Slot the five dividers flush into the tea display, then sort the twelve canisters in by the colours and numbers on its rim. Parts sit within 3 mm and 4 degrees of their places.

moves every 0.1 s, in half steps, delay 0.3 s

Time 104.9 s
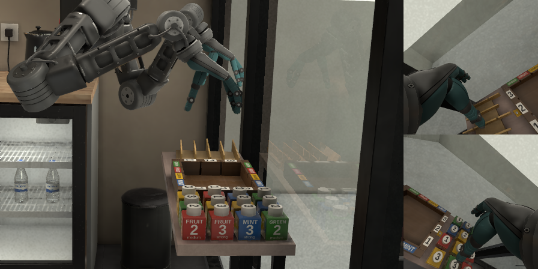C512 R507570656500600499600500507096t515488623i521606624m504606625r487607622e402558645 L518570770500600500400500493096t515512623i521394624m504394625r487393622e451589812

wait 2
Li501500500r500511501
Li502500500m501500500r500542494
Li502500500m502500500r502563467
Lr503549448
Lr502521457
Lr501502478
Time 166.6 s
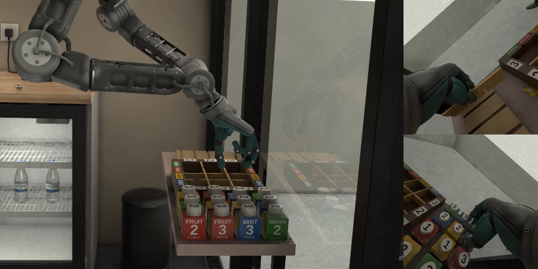C512 R521599636499600499597501525042t515518624i524575625m506576625r490540566e411537612 L522615782500600500401500515000t515461625i524445625m506446626r490460560e429524828

L492500447498538501500r500499498
L492500447500536500500
L491500445499536498500
L491500445497538500500
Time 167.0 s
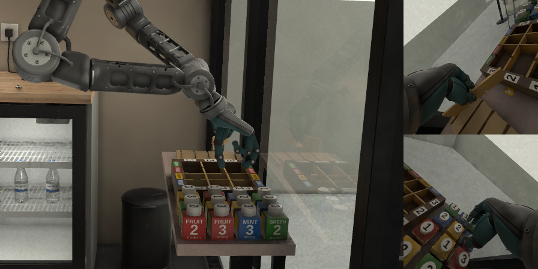C512 R521599636499600499597501525042t515518624i524575625m506576625r490540566e411537612 L520614770501600500409501542000t515461625i524445625m506446626r490459557e435521831

L492500447498538501500e556486500
L494500446498538501500e558488496
L491500445500538500500e555490491
L491500445499536498500
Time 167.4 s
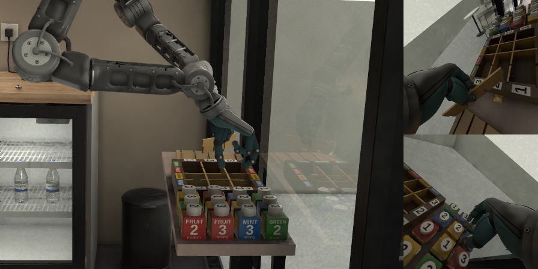C512 R521599636499600499597501525042t515518624i524575625m506576625r490540566e411537612 L518614760501600499423502563000t515461625i524445625m506446626r490458556e444520831

L491498445497536500500
L491498445498538501500
L494500446500538500500
L493500444499538498500
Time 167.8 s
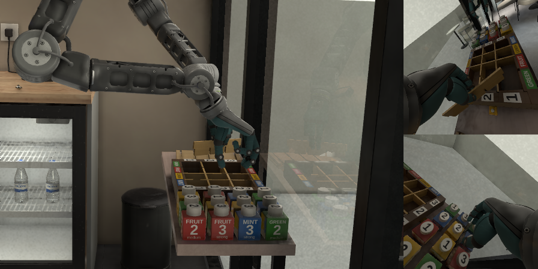C512 R521599636499600499597501525042t515518624i524575625m506576625r490540566e411538612 L516614747501600498446502584000t515461625i524445625m506446626r490458556e456518829

L490502444499538498500
L491502448500536500500
L493506459500530500500
L495508469498522501500
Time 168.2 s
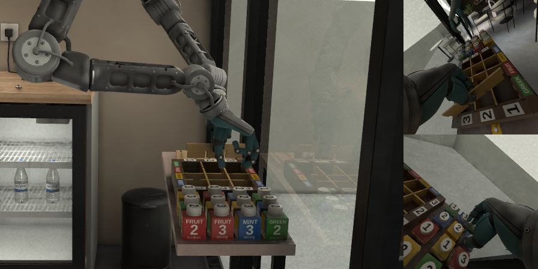C512 R521599636499600499597501525042t515518624i524575625m506576625r490540566e411538612 L514614735501600497473503596000t515461625i524445625m506446626r490458556e468517824

L496506483
L499502496500502500500
L500500500
hold
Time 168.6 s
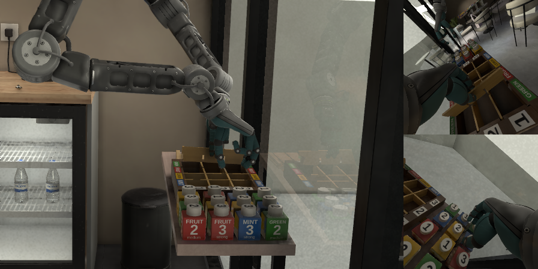C512 R521599636499600499597501525042t515518624i524575625m506576625r490540566e411538612 L513616726500600496493504600000t515461625i524445625m506446626r490458556e475518817

hold
hold
hold
L500502500499504496500t501490497i499505498m500508496r500499500
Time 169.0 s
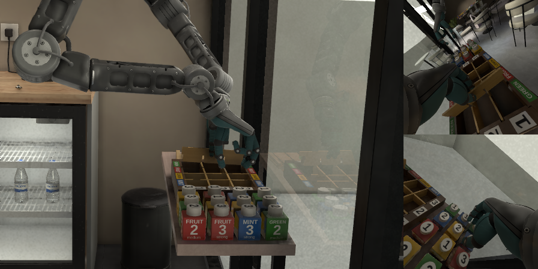C512 R521599636499600499597501525042t515518624i524575625m506576625r490540566e411538612 L513616726500600497493503600000t515461625i524445625m506446626r490458556e475519816

L498506501500508493500
L498508501501510492500
L499506498501510492500
L499508498
L500510500
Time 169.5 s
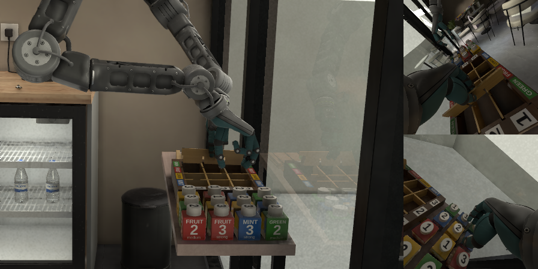C512 R521599636499600499597501525042t515518624i524575625m506576625r490540566e411538612 L513616726504600497497504600000t516462625i524445625m507447626r490457556e475519816

L500512500
L500514500
L500518500
L500522500
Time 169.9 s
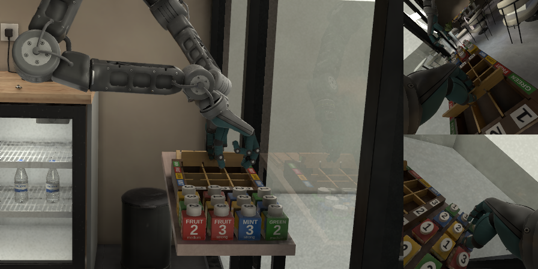C512 R521599636499600499597501525042t515518624i524575625m506576625r490540566e411538612 L513618726507600497500503600000t516462625i524445625m507447626r490457556e475520815

L501522502
L500518500
L500518500
L500516500
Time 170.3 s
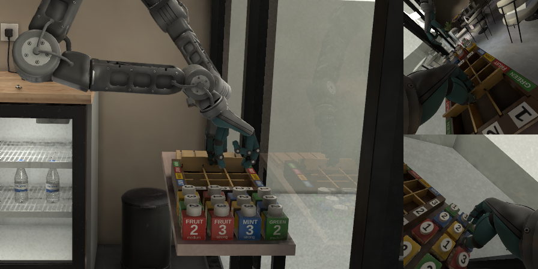C512 R521599636499600499597501525042t515518624i524575625m506576625r490540566e411538612 L513622726507600497500503600000t516462625i524445625m507447626r490457556e474522813

L498510501
hold
hold
hold
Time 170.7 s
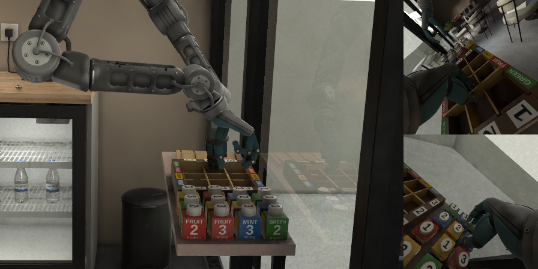C512 R521599636499600499597501525042t515518624i524575625m506576625r490540566e411538612 L513626726507600497500503600000t516462625i524446625m507447626r490457556e474524811

hold
L498496501505500497500
L497492500508500494500e517484503
L499490498510500493500e517484503
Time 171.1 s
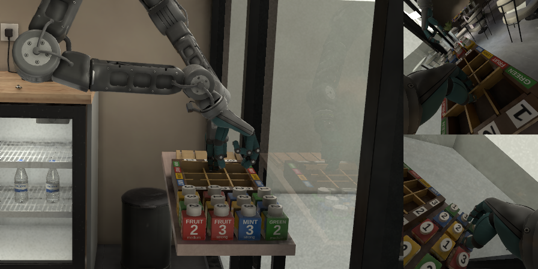C512 R521599636499600499597501525042t515518624i524575625m506576625r490540566e411538612 L513626726507600497500503600000t516462625i524446625m507447626r490457556e474524811

L499490498508500494500e511490502
L499490498505500497500
L500490500
L500494500
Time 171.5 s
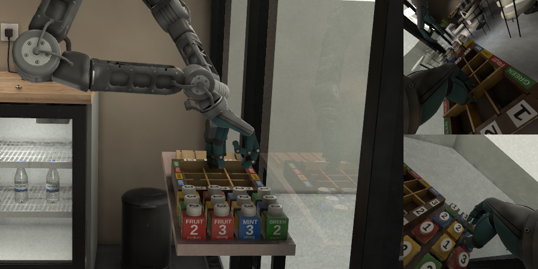C512 R521599636499600499597501525042t515518624i524575625m506576625r490540566e411538612 L513625726510599502500498600000t516462625i524446625m507447626r490457556e476522812

hold
hold
hold
hold
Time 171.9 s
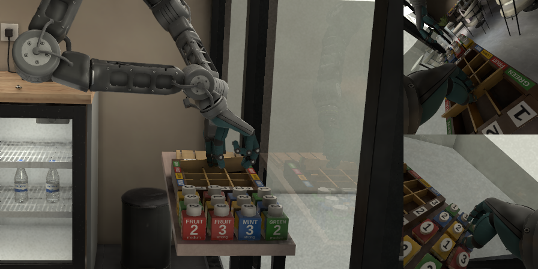C512 R521599636499600499597501525042t515518624i524575625m506576625r490540566e411538612 L513623726512599504500496600000t516462625i524446625m507447626r490457556e476521813

L502500499501502504500t501488496i499504499
L504500499501502509500
L506500498501502512500
L503502498500502510500
L503502498
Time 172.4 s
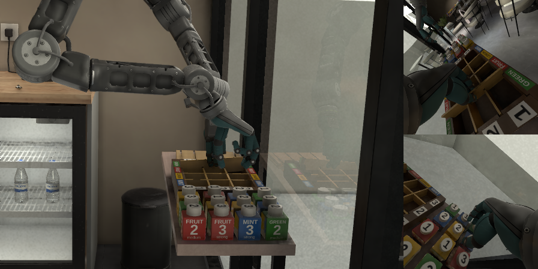C512 R521599636499600499597501525042t515518624i524575625m506576625r490540566e411538612 L513623726510599504501496600000t516462625i524445625m507447626r490457556e477520812

L502504499
L500508500
L500510500501500502500
L500510500
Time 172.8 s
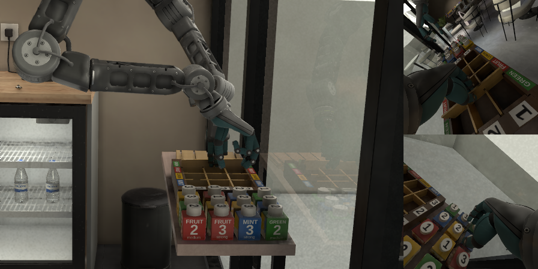C512 R521599636499600499597501525042t515518624i524575625m506576625r490540566e411538612 L513623726504600504503496600000t516462625i524445625m507448625r490457556e479520810

L500510500500500500500
L498510501
hold
L498508501t499489496m499506497
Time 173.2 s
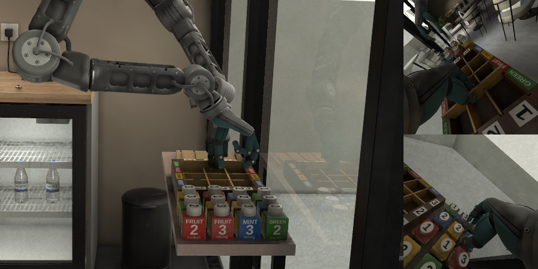C512 R521599636499600499597501525042t515518624i524575625m506576625r490540566e411538612 L514625726504600505503495600000t516461625i524445625m507448625r490457556e479521809

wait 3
L497506502497502500500
L498504504492504499500
L496502505489504498500
L496502505491502497500
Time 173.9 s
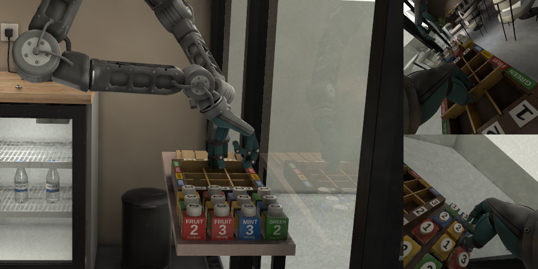C512 R521599636499600499597501525042t515518624i524575625m506576625r490540566e411538612 L514625726504600504503495600000t516462625i524446625m507448625r490457556e479521809

L498500504494502499500
L498496501
hold
L500498500
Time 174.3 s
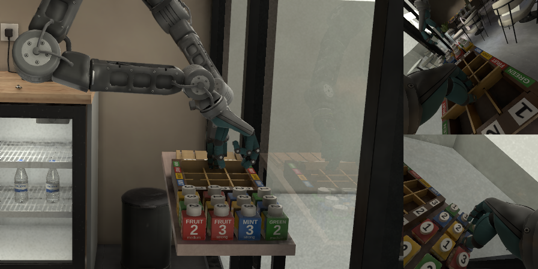C512 R521599636499600499597501525042t515518624i524575625m506576625r490540566e411538612 L513625726506600498505502600000t516462625i524445625m507448625r490457556e476523811

hold
hold
hold
L500498500501502502500
L502496499504504502500
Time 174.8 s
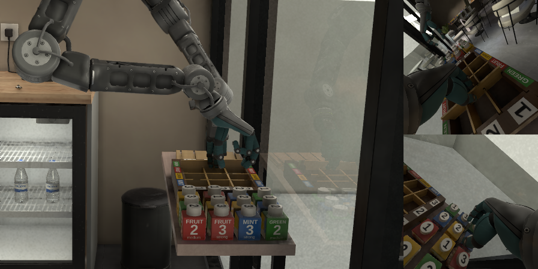C512 R521599636499600499597501525042t515518624i524575625m506576625r490540566e411538611 L513624726505600497506503600000t516462625i524445625m507448625r490457556e476522811

L502498499
L502502499t498488496m499505498
L498508501
L498510501
L500510500
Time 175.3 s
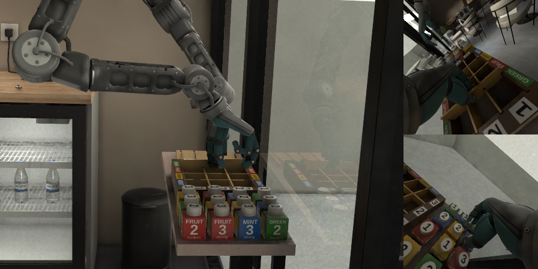C512 R521599636499600499597501525042t515518624i524575625m506576625r490540566e411538612 L513624726504600498507501600000t516462625i524445625m507448625r490457556e477522811

L500510500
Le505498497
hold
hold
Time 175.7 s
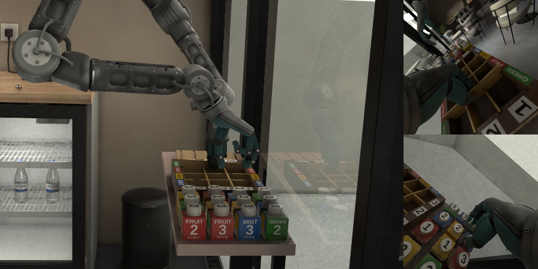C512 R521599636499600499597501525042t515518624i524575625m506576625r490540566e411538612 L513625726504600498507501600000t516462625i524445625m506448625r490457556e476523810

hold
hold
L497506500498500494500t500482493i498508497m499509495r500500501
L497512500498498490500t502473488i497512495m499513493
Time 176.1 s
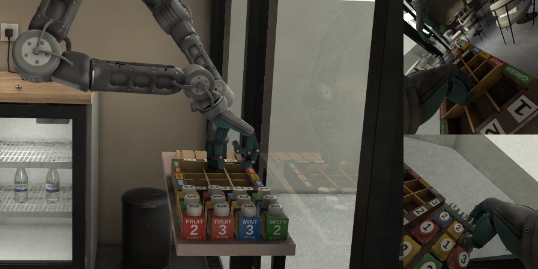C512 R521599636499600499597501525042t515518624i524575625m506576625r490540566e411538612 L513626726504600498507501600000t515462625i524445625m506448625r490457556e477523809

L497516500499498491500t502470486i497513494m499514492
L497518500
L498518501500500497500i498512495r500500499
L500514500
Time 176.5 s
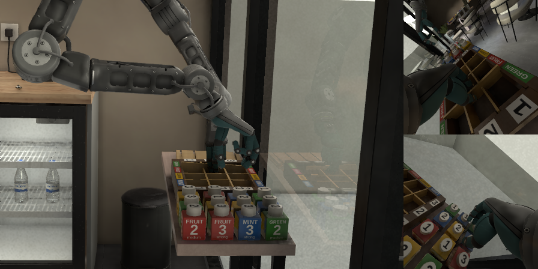C512 R521599636499600499597501525042t515518624i524575625m506576625r490540566e411538612 L513628726509600497507502600000t516461624i523446625m508448625r490457557e476523810

hold
L500506500
hold
hold
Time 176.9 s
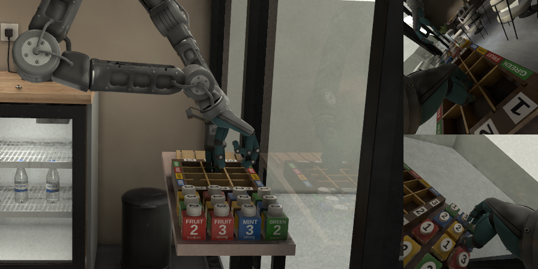C512 R521599636499600499597501525042t515518624i524575625m506576625r490540566e411537612 L513630726511599497506502600000t515461624i523446625m503449625r490457556e475525809

L500504500t501485495i499506498m501507496
L500502500t499500500i500501500m500501500
Lt500502500i500498500m500498500
Lt500504500i500496500m499496500
Lt500508499i501489500m499489500r500501502
Lt500508499i500491500m501489500r500502506
L500498500t500505500i500495500m502493500r500503507
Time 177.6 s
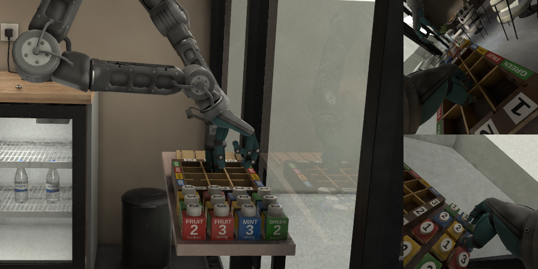C512 R521599636499600499597501525042t515518624i524575625m506576625r490540566e411538612 L513630726511599497506502600002t515464625i524445625m503448625r490457556e475525809

Lt500501500m502497500r500501506
R492504506 L500486500m502499500r500500504
R480508517500504497500 L500470500r500500503
R458516534502508496500 L501442502
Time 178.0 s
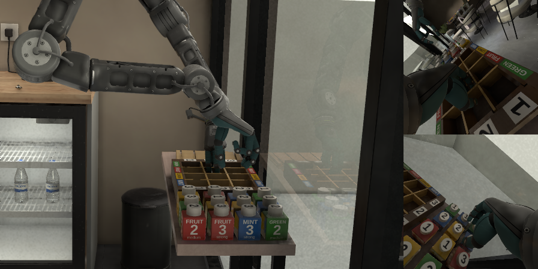C512 R521599636499600499597501525042t515518624i524575625m506576625r490540566e411538612 L513631726511599497506502600020t515471624i524435625m504436625r490459561e475525809

R437526549501512494500 L500414503e514452541
R425532557500514493500e425478567 L500400500e511446544
R425534560500514493500e433470547 L498398501e504450541
R433534551501512494500e450472530 L499412506498494501500
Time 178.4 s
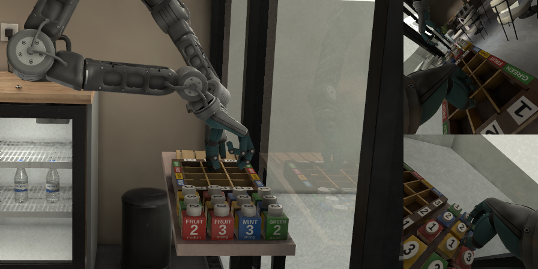C512 R516601640501600500598499522042t515518624i524575625m506576625r490540566e405537616 L513624726511599498507502600020t515471624i524436625m506436625r490460566e476521812

R446536542501510494500e466480521 L500432517500486503500
R465534530e482488513 L497458531500478503500
R478532518502502499500e498498504 L497480541498470501500
R490522507e502500499 L496494547497464502500
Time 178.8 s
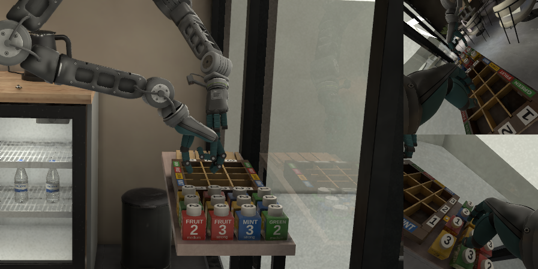C512 R500608652506600500599494512042t515518624i524575625m506576625r490540566e391532627 L513602727511599497505502600020t515471624i524436625m506436625r490460566e477510822

R497510502500502500500e503502498 L497500548498464504500
Re502500499 L497500548500464503500
L497500548500464503500
L495502549500464503500
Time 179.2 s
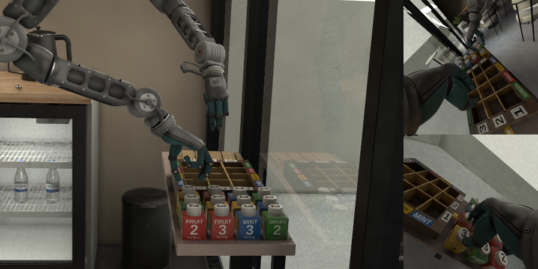C512 R495615657508600500599492509042t515518624i524575625m506576625r490540566e389530629 L512597735509600499483503598020t515471624i524436625m506436625r490460566e468507830

L497502548500462503500
L497500548498462501500
L497500548498464501500
L497500548500464503500
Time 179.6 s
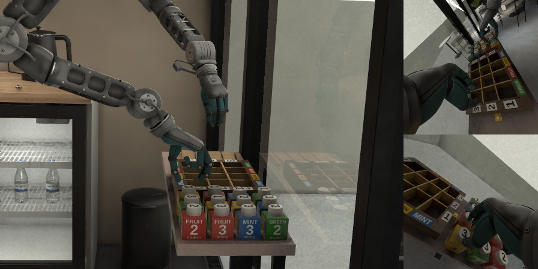C512 R495615657508600500599492509042t515518624i524575625m506576625r490540566e389530629 L512596744507600500460503592020t515471624i524436625m506436625r490460566e457507836

L497500548500464503500
L494500548498464501500
L496500547497464502500
L497500548498464504500
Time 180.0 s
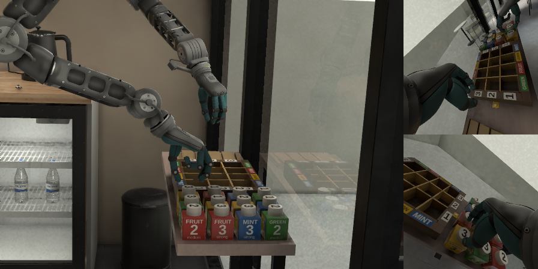C512 R495615657508600500599492509042t515518624i524575625m506576625r490540566e389530629 L511596756505600501433503575020t515471624i524436625m506436625r490460566e447506839

L497500548500462503500
L496500547500462503500
L496500547500464503500
L497502548498464501500
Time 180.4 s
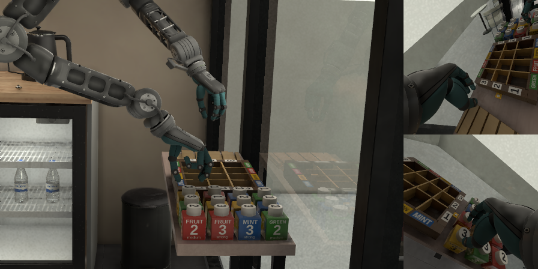C512 R495615657508600500599492509042t515518624i524575625m506576625r490540566e389530629 L510596767503600500416502554020t515471624i524436625m506436625r490460566e439504842

L497504548498464501500
L496510539500470503500
L498516528500478503500
L499514516500488500500
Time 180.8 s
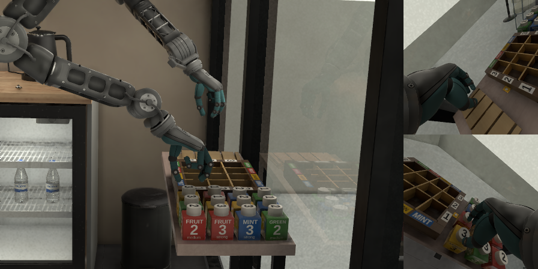C512 R495615657508600500599492509042t515518624i524575625m506576625r490540566e389530629 L509596776501600500405501531020t515471624i524436625m506436625r490460566e433501843

L499506506
hold
hold
R498516501e506504491
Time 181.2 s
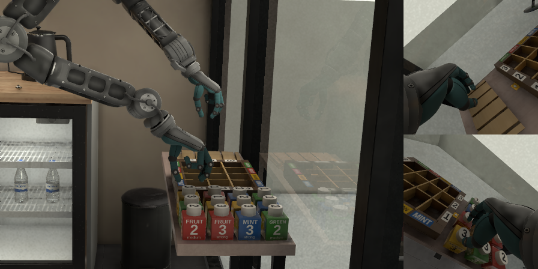C512 R495615657508600500599492509042t515518624i524575625m506576625r490540566e389530629 L509599784500600499401500511020t515471624i524436625m506436625r490460566e431501843

R498530501500498500500e514508485
R500534500e517510483
R500532500t500505500i500495500m500495500e516510484
R498522501e510506490
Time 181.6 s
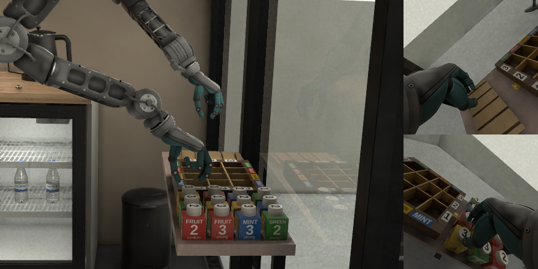C512 R495616657508600500599492509042t515518624i524575625m506576625r490540566e390531628 L509599784500600500401500511020t515471624i524436625m506436625r490460566e431501843

R500508500t500505500i500495500m500495500e505502497
R500502500t500504500i500495500m500495500
Rt500504500i500495500m500495500
Rt500505500i500497500m500500499
